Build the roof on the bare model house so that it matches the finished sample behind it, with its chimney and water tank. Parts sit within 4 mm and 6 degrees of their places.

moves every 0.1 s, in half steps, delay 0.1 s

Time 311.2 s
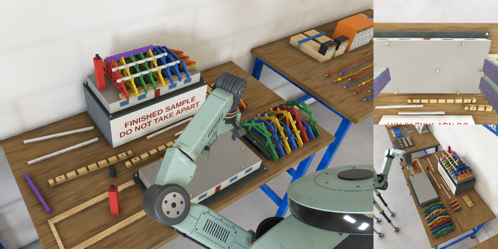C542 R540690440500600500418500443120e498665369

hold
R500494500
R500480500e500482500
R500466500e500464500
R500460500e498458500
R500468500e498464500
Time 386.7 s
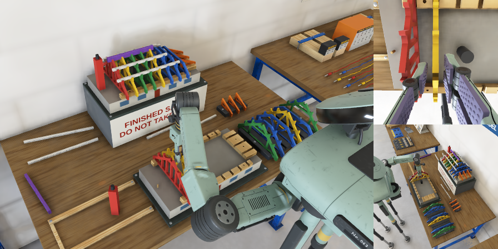C542 R511716452500600500582500557023e529676366

R506448503
R516434511
R543448531
R572466551e488478540
R586488560e476494550
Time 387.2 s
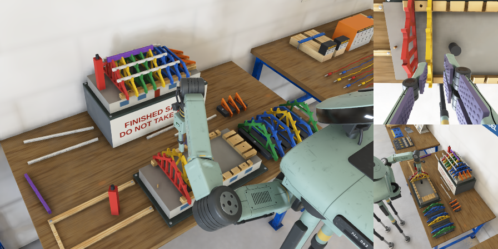C542 R515703455500600500582500557023e530669370

R590502562e477490555
R590510562e476490561
R588512562e472500572
R588514562e477494575
R588514562
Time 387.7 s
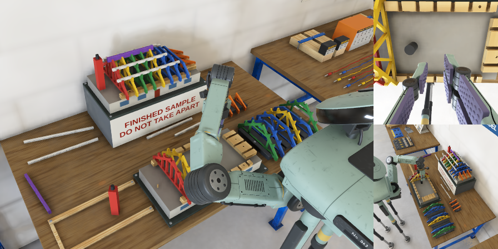C542 R540703472499600500582501557023e523666387

R591512565e489484588
R588512562e483504599
R589514564e482518613
R590514562e495510611
R588514562e504512613
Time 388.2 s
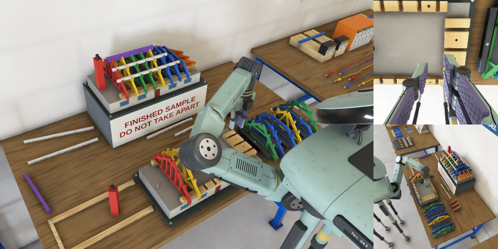C542 R564706489499600500582501557023e520664413

R588514562e515504609
R587518564e521510610
R582524559e526518607
R574534551e527516589
R559540542
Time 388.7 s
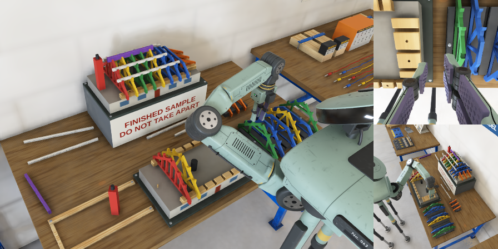C542 R588711506499600499582501557023e525667445

R537538528
R516532513
R503520505
hold
hold
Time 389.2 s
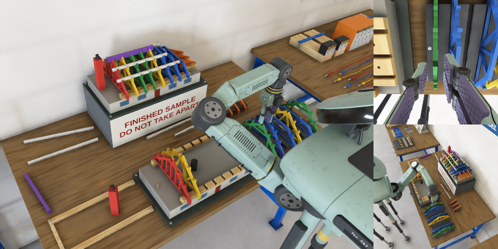C542 R597720513500600500582501557023e529669455

hold
R500514500
R500528500
R500534502
R500536500
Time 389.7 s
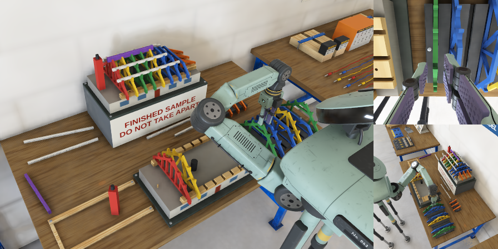C542 R597723513500600500582500557023e528670455

R500528500
R498520500
hold
hold
R500500500
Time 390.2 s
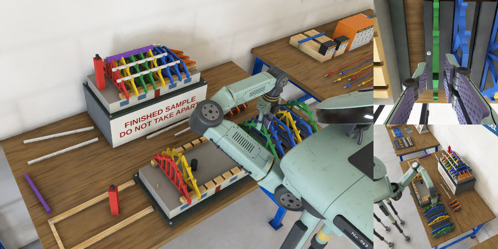C542 R597729513500600500582500557023e528672455

hold
R500500500500500500476
hold
hold
hold
hold
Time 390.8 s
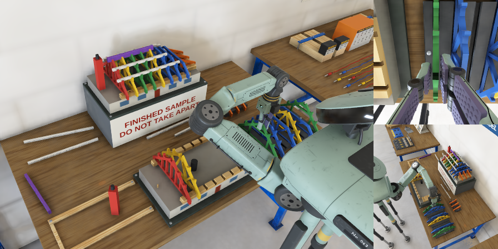C542 R597729513500600500582500557009e527672455

hold
hold
hold
hold
hold
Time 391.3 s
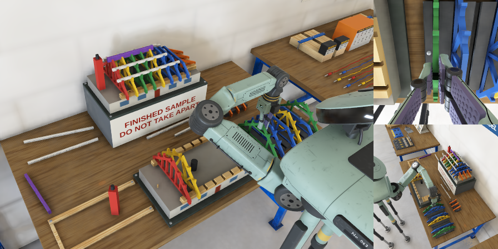C542 R597729513500600500582500557007e527672455

R500488500
R500472500
R500452498
R495436495
R482422488
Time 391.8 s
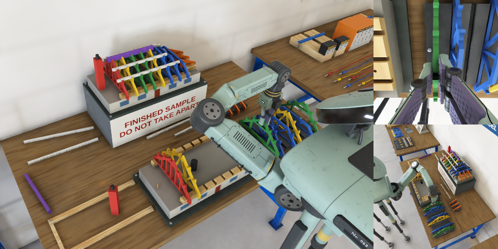C542 R597722513500600500582500557007e528670454

R464414477e491480462
R446428461
R432446452
R421464446
R418478441
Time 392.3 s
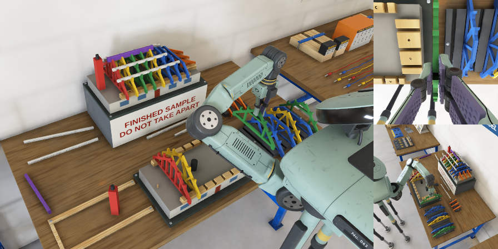C542 R584703503500600501582499557007e525665442

R416486441
R412488440
R412490438e485512401
R416490439e495502399
R414490438e506492395
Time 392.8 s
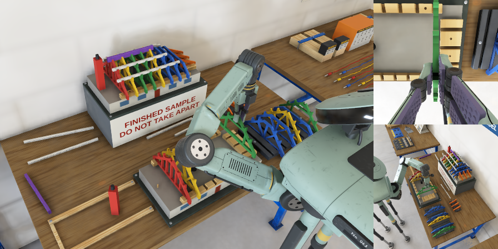C542 R561699487500600501582499557007e517671417

R414490440e516486395
R414490440e519490402
R418490441e523494415
R416492441e526496419
R414496440e529496424
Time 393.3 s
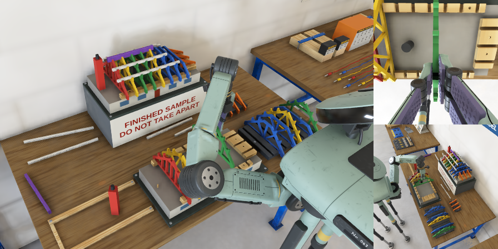C542 R538696470500600500582499557007e521669390

R417512443e528500432
R426530449e517518444
R454550466e507526463
R482564488e512508470
R496556497e512498480
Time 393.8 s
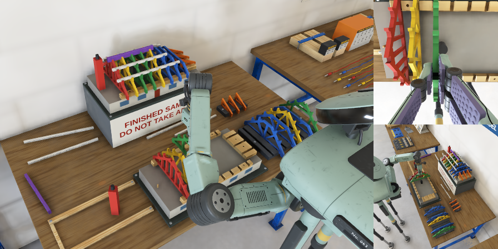C542 R520704458500600500582500557007e526672373

R500538500
R500518500
R500506500
hold
hold
R500502500
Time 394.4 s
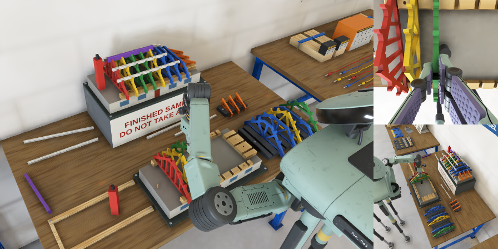C542 R520711458500600500582500557007e528673370

R500504500
R500508500
R500510500
R500510500
R500510500
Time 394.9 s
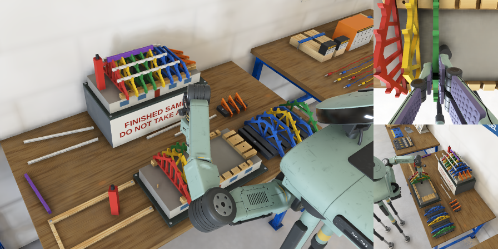C542 R520713458500600500582500557007e528674370

R500510500
R500510500
R500508500
hold
hold
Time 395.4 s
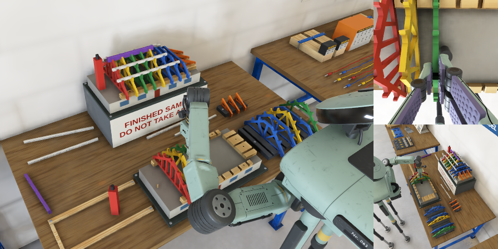C542 R520715458500600500582500557007e527675370

R500500500500500500517
hold
hold
hold
hold
hold
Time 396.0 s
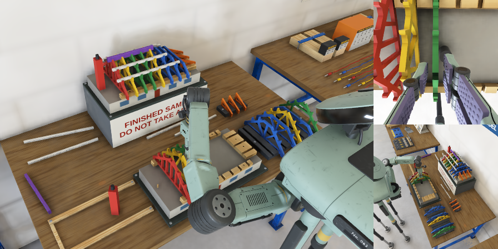C542 R520715458500600500582500557024e527675370

hold
hold
R500488500
R502470500
R506450503
R512436511500504500500
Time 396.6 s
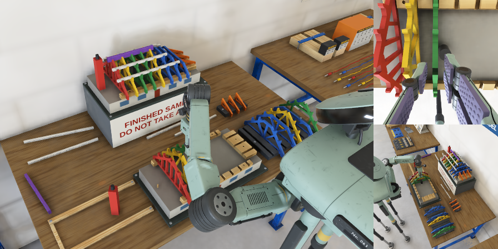C542 R520711458500600500582500557024e528674370

R536444525500514500500
R557462540500524500500
R563482543500532500500
R554494539500534498500
R552500537500536498500
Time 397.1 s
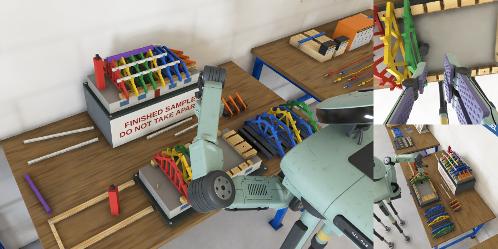C542 R532700466500600501592500539024e526667379

R552504535500536500500
R552504537500538500500
R550504536500536500500
R552504537500536498500
R552504535500536498500
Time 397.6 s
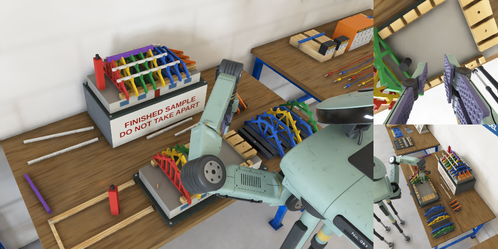C542 R546701476500600500600500506024e522666392

R552506535500536500500
R552506537500536500500
R552504537500538498500
R550504536500536498500
R550506536500536500500
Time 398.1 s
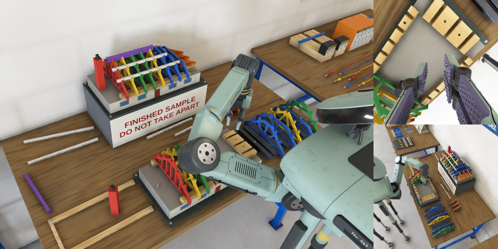C542 R560702486500600500596500471024e519666408

R550506536502536500500
R552504537502538500500
R550504534500536500500
R550506534500536498500
R552506537500536498500
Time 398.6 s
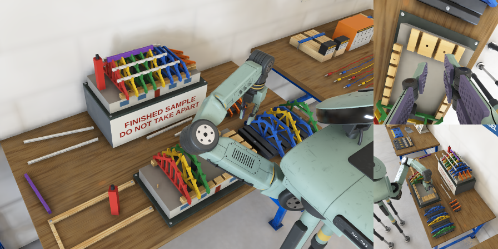C542 R575703496500600500580500440024e520665426

R550504536500534500500
R550504534502536500500
R552504535502536500500
R552506535500536498500
R552506537500536498500
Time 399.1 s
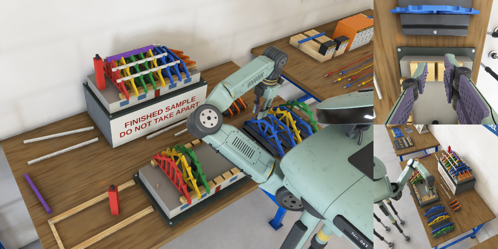C542 R589705506500600500555500416024e525666444

R552504537502536500500
R550504534502536500500
R550504534500536500500
R550504536500536500500
R550506536502536498500
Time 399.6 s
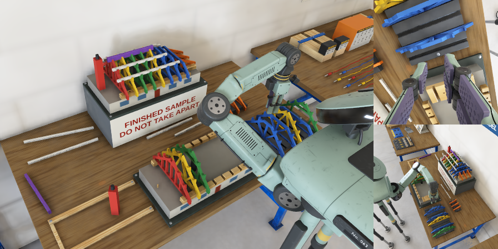C542 R603706516500600499522499402024e533668461

R550506534502536498500
R552504535500536500500
R552504537500536500500
R550504536502536498500
R550506534502536498500
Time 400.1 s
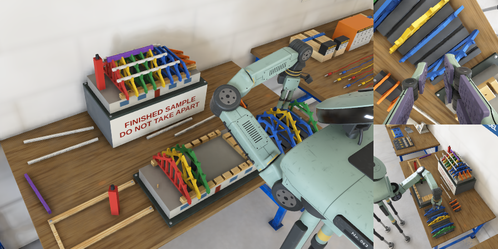C542 R617707526500600499487499401024e545670475

R550506534502536500500
R552504537502536500500
R552504537500536500500
R552506535500536500500
R550506534502536498500
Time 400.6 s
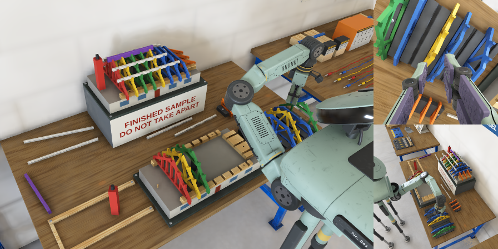C542 R631709536500600499454499411024e559673487

R550506534502536498500
R552508537502536500500
R554510537502536500500
R552516537500534500500
R552526537500530498500
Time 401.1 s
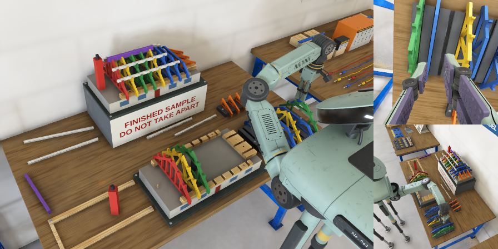C542 R646711546500600499426499432024e574676495

R550536534502522498500
R534536525502512500500
R516530511
R505518505
hold
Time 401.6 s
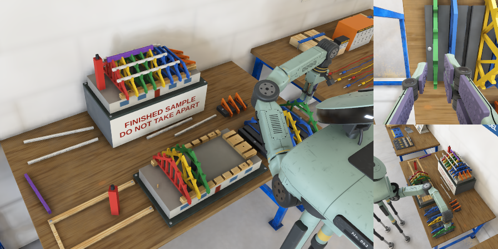C542 R655720552500600499418499443024e586680499

hold
hold
R500514500
R500530500
R500538500
R500536500
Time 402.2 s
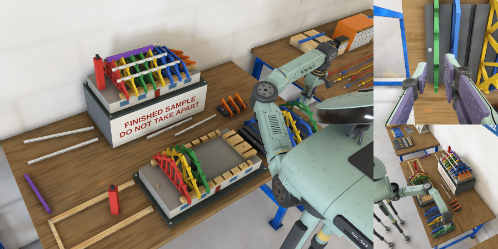C542 R655724553500600500418500443024e585682499

R500526500
R498518500
R498510500
hold
hold
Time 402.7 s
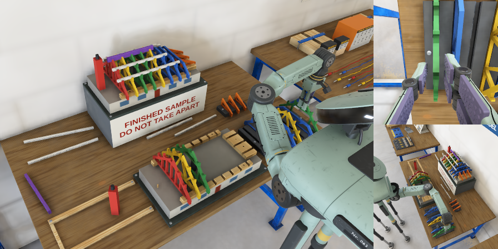C542 R655729552500600500418500443024e584685500

hold
R500500500500500500476
hold
hold
hold
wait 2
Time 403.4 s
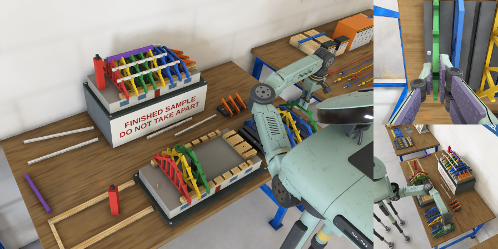C542 R655729552500600500418500443008e584685500

hold
hold
hold
hold
R500486500
